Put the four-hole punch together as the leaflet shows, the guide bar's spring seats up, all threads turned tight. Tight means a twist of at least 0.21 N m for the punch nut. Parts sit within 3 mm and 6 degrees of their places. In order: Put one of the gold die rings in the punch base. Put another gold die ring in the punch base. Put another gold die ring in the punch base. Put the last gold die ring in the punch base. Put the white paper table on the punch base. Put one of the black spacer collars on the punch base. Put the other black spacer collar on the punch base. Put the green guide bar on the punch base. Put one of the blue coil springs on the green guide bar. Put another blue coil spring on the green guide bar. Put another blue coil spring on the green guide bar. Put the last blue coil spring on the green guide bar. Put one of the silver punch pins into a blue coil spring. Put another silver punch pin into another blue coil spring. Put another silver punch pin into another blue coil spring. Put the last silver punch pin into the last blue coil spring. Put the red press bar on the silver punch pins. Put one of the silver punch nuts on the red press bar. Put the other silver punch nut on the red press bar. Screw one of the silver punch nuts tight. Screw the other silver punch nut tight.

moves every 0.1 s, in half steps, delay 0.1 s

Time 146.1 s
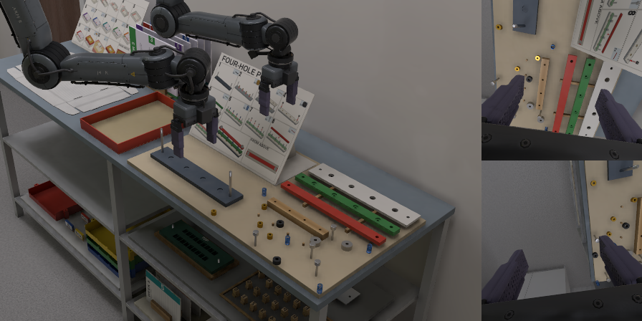C533 R475712595500600500574500568094e386665611 L528715655500600500574500568094e452668702

hold
R491502506 L489500497500502500500
R480504517 L473500492500504500500
R459506533 L446500488500510500500
R437510546 L420500484500514500500
R419514555 L401502483500518500500
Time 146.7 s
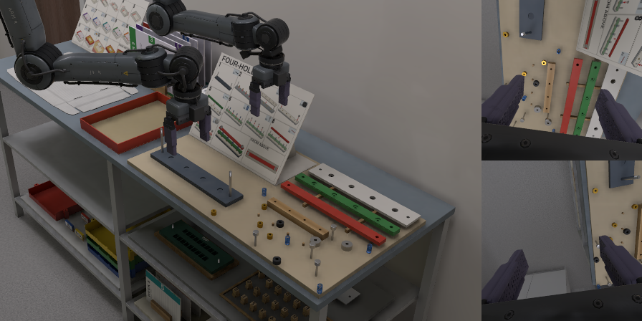C533 R468713600500600500574500568094e381667612 L520714653500600500577500564094e448667705

R413516556 L394500487500522500500
R410516553 L393500491500524500500
R409516549 L394500495500524502500
R406516545 L393500499499526502500
R405516540 L392500506498530500500
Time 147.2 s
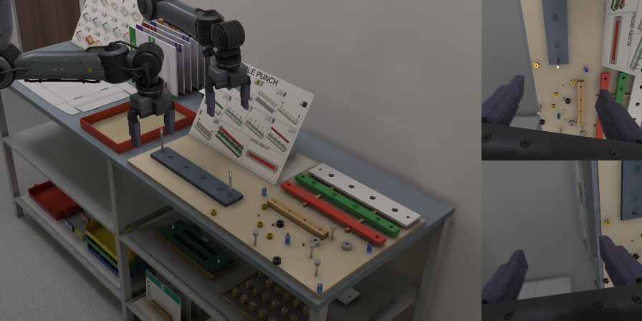C533 R444717615500600500574500568094e356667614 L491714650500600501589500546094e439663722

R404518536 L395500515500532500500
R402518530 L400500520500534500500
R401516524 L408500527500536502500
R398518519 L420500534500538502500
R396518513 L432500541499538502500
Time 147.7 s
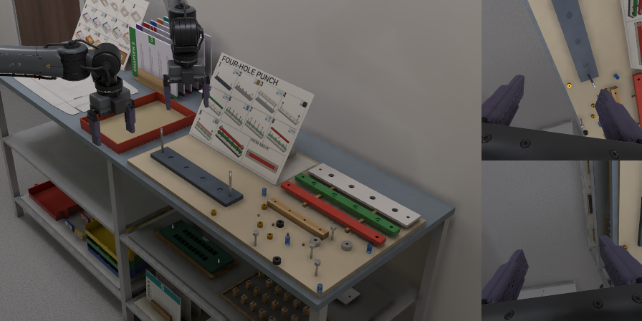C533 R416722623500600500574500568094e330660608 L463714655500600501599500515094e446654742

R397518507 L445500546500536500500
R397518500 L456500550500536500500
R400518494 L472500552500536500500
R398518488 L479500559500536502500
R399518481e451428450 L490500562500538502500
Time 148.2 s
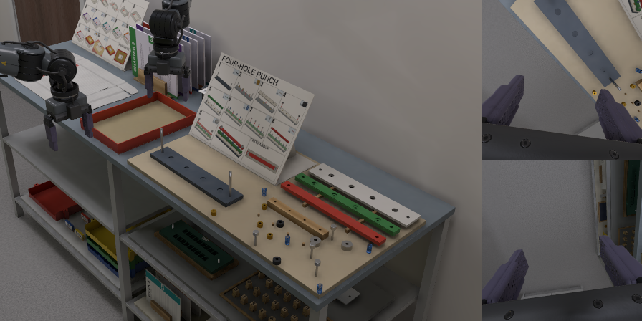C533 R388727623500600500574500568094e310644594 L451714669500600500598500480094e464645756

R399518475e459426450 L500500566500538500500
R402518468 L512500567500536500500
R407518465 L526500572500536500500
R409518463 L529502575500536500500e609416508
R427514464 L544500578500536500500e618406494
